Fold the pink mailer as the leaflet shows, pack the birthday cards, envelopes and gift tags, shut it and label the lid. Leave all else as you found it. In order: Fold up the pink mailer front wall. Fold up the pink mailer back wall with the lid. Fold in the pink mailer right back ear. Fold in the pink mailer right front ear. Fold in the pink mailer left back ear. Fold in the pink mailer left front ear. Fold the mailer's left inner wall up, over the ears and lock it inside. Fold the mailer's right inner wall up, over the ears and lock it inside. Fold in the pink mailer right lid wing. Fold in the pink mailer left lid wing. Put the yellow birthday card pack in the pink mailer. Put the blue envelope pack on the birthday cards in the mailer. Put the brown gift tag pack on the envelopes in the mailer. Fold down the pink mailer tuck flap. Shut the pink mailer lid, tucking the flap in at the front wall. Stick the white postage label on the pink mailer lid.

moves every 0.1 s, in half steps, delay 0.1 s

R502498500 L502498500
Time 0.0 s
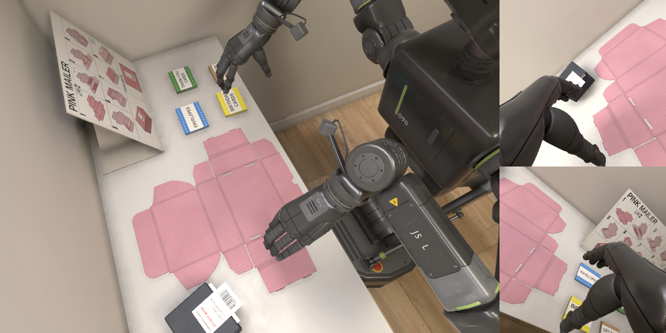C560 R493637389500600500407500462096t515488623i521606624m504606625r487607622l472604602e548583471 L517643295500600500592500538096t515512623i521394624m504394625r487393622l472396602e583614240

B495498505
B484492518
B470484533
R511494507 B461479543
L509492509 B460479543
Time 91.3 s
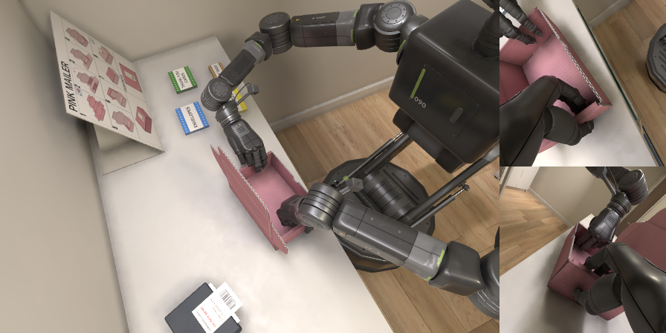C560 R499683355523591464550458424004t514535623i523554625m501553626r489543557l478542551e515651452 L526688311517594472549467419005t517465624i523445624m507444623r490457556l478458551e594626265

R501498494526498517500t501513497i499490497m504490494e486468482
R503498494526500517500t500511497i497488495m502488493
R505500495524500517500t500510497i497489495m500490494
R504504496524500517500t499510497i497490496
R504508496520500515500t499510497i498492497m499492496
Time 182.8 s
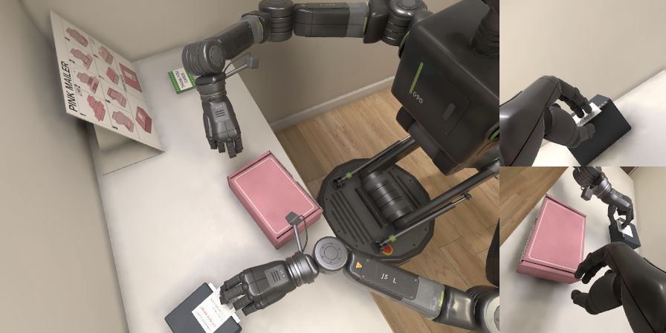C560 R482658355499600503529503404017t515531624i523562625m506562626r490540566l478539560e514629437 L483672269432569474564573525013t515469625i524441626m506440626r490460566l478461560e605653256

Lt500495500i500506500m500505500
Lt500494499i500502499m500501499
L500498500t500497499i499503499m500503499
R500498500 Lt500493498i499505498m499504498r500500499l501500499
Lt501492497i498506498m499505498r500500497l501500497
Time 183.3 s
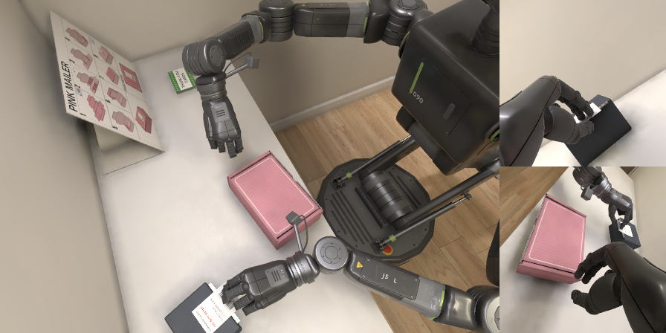C560 R482658355499600503529503404017t515531624i523562625m506562626r490540566l478539560e514629437 L483672269432568474564573525005t515465625i524445626m507444626r490460567l478461560e605653256

hold
Lr500500497l500500497
Lt501493498i499506498m500505498r500500497l500500498
Lt501492498i499507498r500500497l500500498
L506498501t501491498m500505498r500500497l501499498
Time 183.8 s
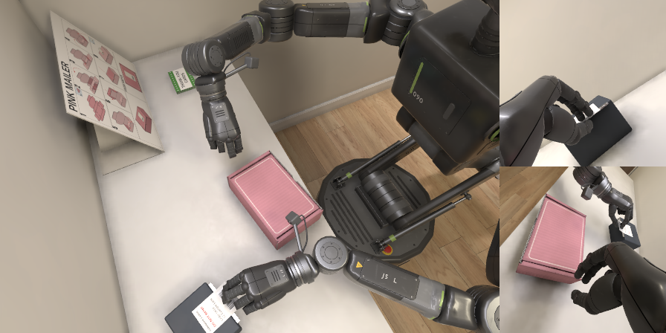C560 R482658355499600503529503404017t515531624i523562625m506562626r490540566l478539560e514629437 L483671269432568474564573525002t515463624i524446626m506446625r490460562l479461556e604653256

L513486506498500500500t501490497i498508497m500506497r500500497l501499498
L523474509498500502500i498509496l501499498
R504496502 L534460516500500504500t500494498i497510496r500499498l500499498
L540452517497500506500t500494498i498507497r500499498
L540452521497500508500t501494498i499505498l500499498
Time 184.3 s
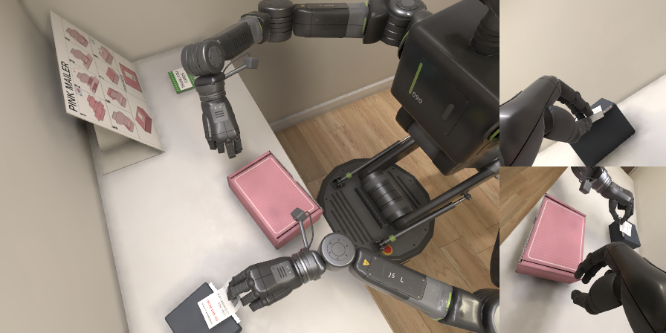C560 R482658355499600503529503404017t515531624i523562625m506562626r490540566l478539560e514629437 L486667270431567473562574524000t515460623i523449625m507448625r490460559l479460553e607652255

L537458529497500510500e517490490
L535468546497502510500t501493497r499499499l500499499
L530476568497504508500
L526488588497504506500
L522496601497504506500t501493498r500498499e467520520
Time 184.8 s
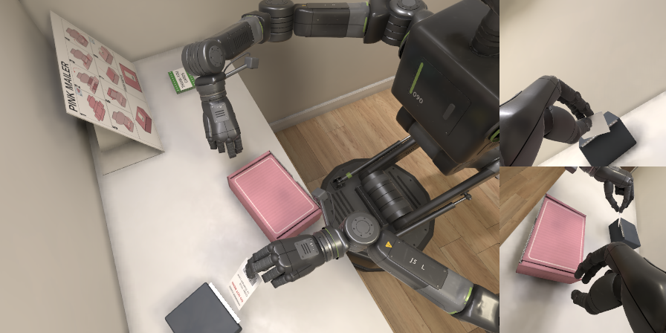C560 R482658355499600503529503404017t515531624i523562625m506562626r490540566l478539560e514629437 L496657281425561473557579521000t515460623i524450625m507448624r490459557l478458551e611651253

L522500605498506504500e459522525
Re500494500 L524498606498506504500e456524529
L524500602500504504500e454528535
L524498604499504506500e451528542
L522500603498506504500e448528546
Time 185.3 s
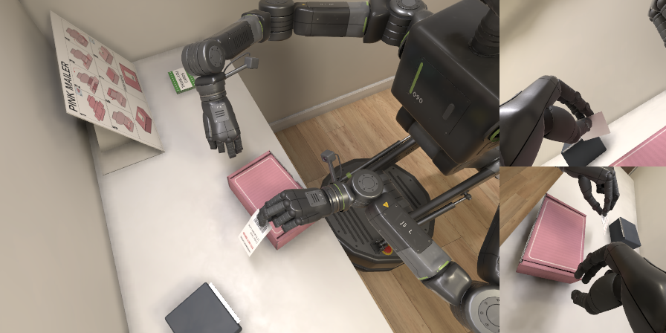C560 R482658355499600503529504404017t515531624i523562625m506562626r490540566l478539560e514628437 L502657308422557475554582518000t515460623i524450625m507448624r490457556l478458551e601657260

L522498601498506504500e447526552
L524500604500504504500e445528558
L520498587500504504500e455522553
L512498550
hold
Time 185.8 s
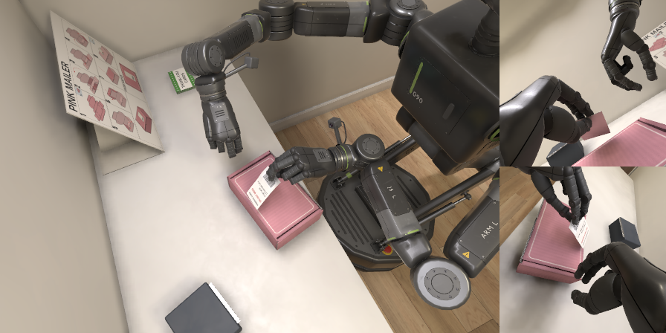C560 R482658355499600503529503404017t515531624i523562625m506562626r490540566l478539560e514628437 L508657334419554478552584514000t515460623i524450625m507448624r490457556l478458551e587664274

hold
hold
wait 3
L502498498
hold
hold
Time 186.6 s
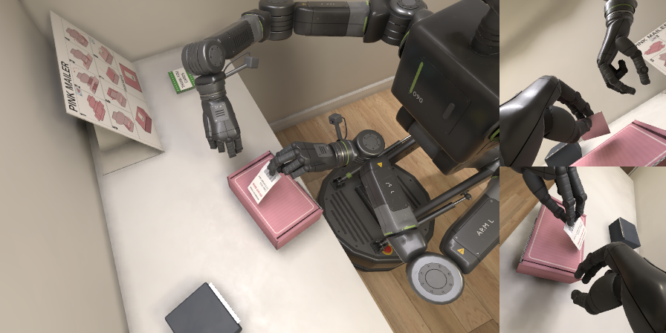C560 R482658355499600503529503404017t515531624i523562625m506562626r490540566l478539560e514628437 L508657336418553478552585514000t515460623i524450625m507448624r490457556l478458551e587664275

L502512502
R505498495 L502526504500502502500
R520506466 L503532506
R538516436 L507528507
R550522419 L511526507e504510504
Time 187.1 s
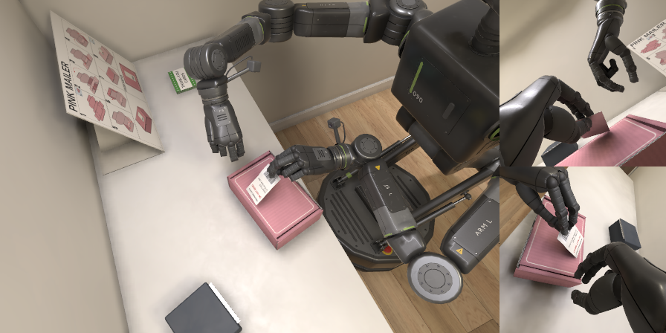C560 R485659351499600503529503404017t515531624i523562625m506562626r490540566l478539560e514628436 L508662337418553479551585513000t515460623i524450625m507448624r490457556l478458551e588667276

R548522421 L511524505
R544522433 L509524505
R540524448 L507524505
R536528468e502510486 L505514505
R528530487500502500500 L504502502
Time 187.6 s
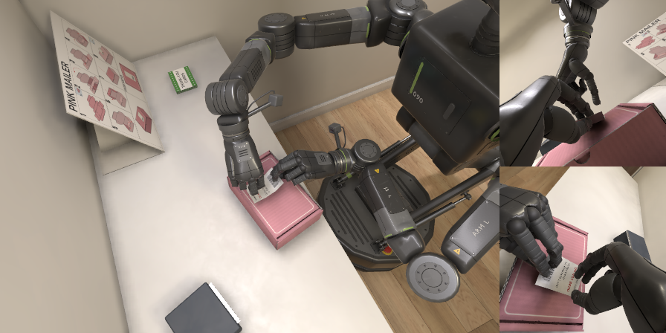C560 R496666333499600504529504404017t515531624i523562625m506562626r490540566l478539560e514632424 L510669338418553479551585514000t515460623i524450625m507448624r490457556l478458551e590671277

R520526500
R514520504
R511516505
R509516505 Lm499502500
R507512505
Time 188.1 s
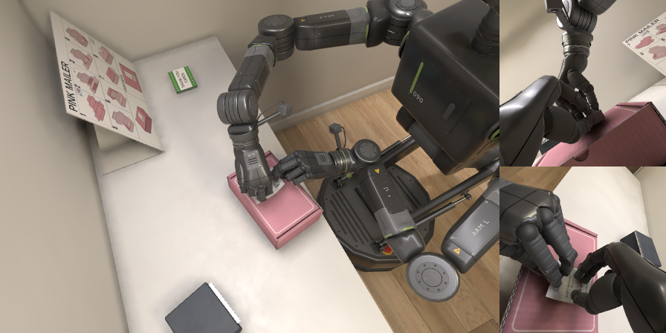C560 R500672332499600503528503404016t515531624i523561625m506562625r490540566l478539560e514634425 L510670338418553479551585514000t515461624i524448625m506450623r490457556l478458551e590671277

Ri501502501 Lt500491497i498507497m500499501
Rm501501500 Lm500502498
R502508504i501503501
Rm501502501 Lt500493498i498505498m500501499
R502514504i501504501 L502492500t500498500i500502500m500500501
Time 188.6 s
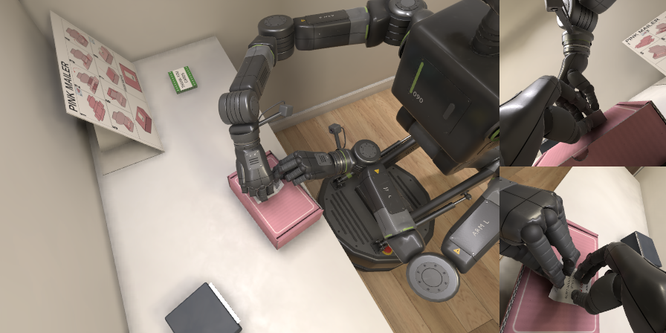C560 R500672332499600503528503404015t515531624i524561625m507561625r490540566l478539560e514635426 L510670338418553479551585514000t516462624i524448625m506451623r490457556l478458551e590671277

R502522504m500502501 Lt500501500i500499500m500498501
R502522504i501505501m500503501 L502492500t500501500i500498500m500497501
L502492500t500497499i500500499m500500501
Ri501505502m500503502 L502492500t500497499i500499500m500499500
Rm500503502 L502490500t500499499i500497500m500498500
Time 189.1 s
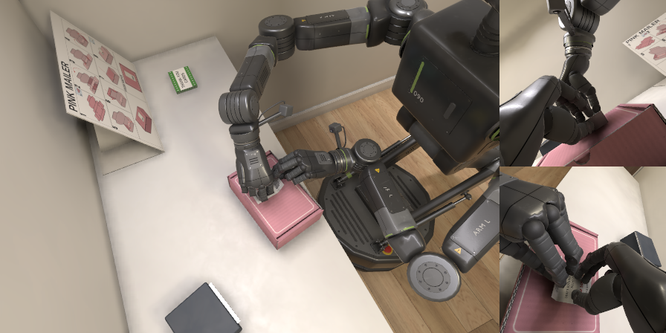C560 R500672332499600502528502404016t515531624i524561625m507562624r490540566l478539560e514635426 L510669338418553479551585514002t515466625i524448625m506449625r490457556l478458551e590671277

Ri501506502 L504490502t500505499i500489501m500489500r500502502l500501502
Rm500504502 L504490502t500510499i500487501m500485501r500501504l501502503
L509492505t500509498i500489500r500503504l501502506
Ri501507502 L513494508t500502499i500498500m500498501r500501505l500501503
Rm500505502 L517494510t499501498i500497500m500497500r500500504
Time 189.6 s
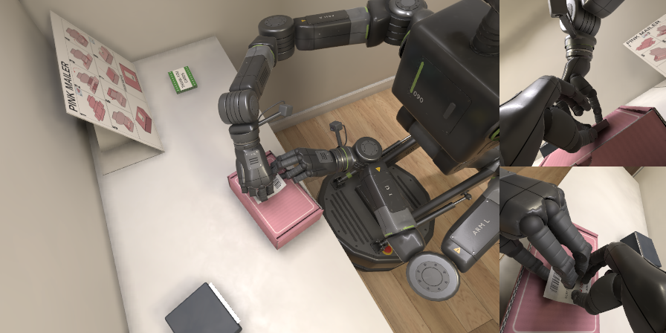C560 R500672332499600502528502404015t515531624i524561625m506561625r490540566l478539560e514635426 L511668339418553479551585514030t516480624i524434625m506434625r490460560l479460555e589671277

R502522504i501508502 L521494513t499499499r500500504l500500502e494498503
Rt500501500m500505503 L524494515r500500502
Ri500508502m500506503 L524494517t501497499r500500502
Ri500509502 L526494517t502495500r500500502l500500502
L521500513t501496501
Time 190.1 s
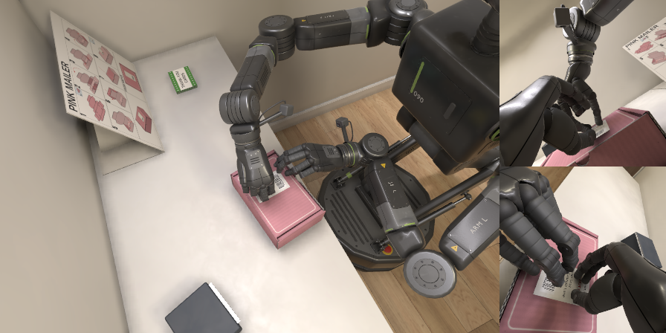C560 R501672332499600502528502404016t515531624i524562625m506562625r490540566l478539560e514635426 L516667342417552479551585513031t514479623i524432626m506432625r490460565l478460558e589671279

L511500507t500496501
R498524502504500500500t500499500 L504500502l501501501
Ri501508502m500506503
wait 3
Rm500506504 L498500498
Rm500507504 L496502498
Ri501508503
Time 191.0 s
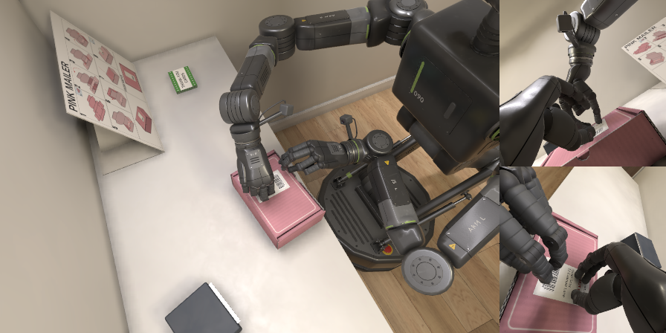C560 R501672332499600501528501404016t515531624i523563625m506562625r490540566l478539560e514636426 L518667343418553479551585513027t515474624i524432626m506432625r490460566l479461560e589673280

hold
Ri502508502
hold
R498514502t500498500i502510501m500510503 L504494498
R498496502i502511502 L514484498
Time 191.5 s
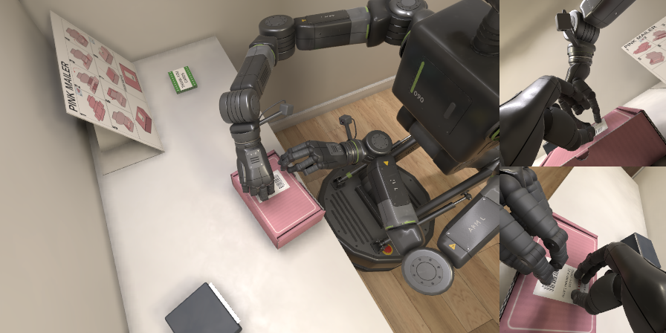C560 R501672332499600501528501404017t515531624i524563626m506562625r490540566l478539560e514636426 L518667343418553479551585513027t515474624i524432626m506432625r490460566l479461560e589673280

R517484512504502500500i501510501m500510502 L525476489501504492500t500501500i500499500m500499500
R553482528502506500500i500503500 L536474472503512478500e522468454
R564490536i499494498m500499499 L543472461506516470500t500502500i500498500m500498500e534454436
R547502528500504500500i499492498m500494498 L546470455508516469500e540448432
R525514513i499494499m500493498 L539468446506512466500e542442434
